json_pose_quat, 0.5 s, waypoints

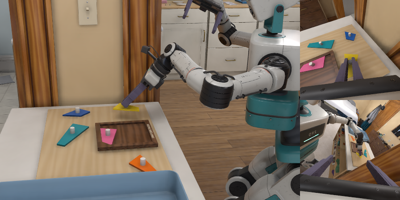R 366 -91 1134, 6 85 -52, 88 20 43, 128. L 557 299 894, 66 11 -74, 16 -99 0, 14. Base. Camera 79 1603 1427, 27 -90 -35, -96 -29 1
{"right": {"position": [0.366, -0.091, 1.134], "rotation": [0.229, -0.459, -0.741, -0.433], "gripper": 0.128}, "left": {"position": [0.557, 0.299, 0.894], "rotation": [0.029, -0.930, -0.073, -0.359], "gripper": 0.014}, "base": [0.000, 0.000, 0.000]}

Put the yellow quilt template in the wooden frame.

{"left": {"position": [0.503, 0.452, 0.894], "rotation": [0.072, -0.914, -0.191, -0.351], "gripper": 0.000}}
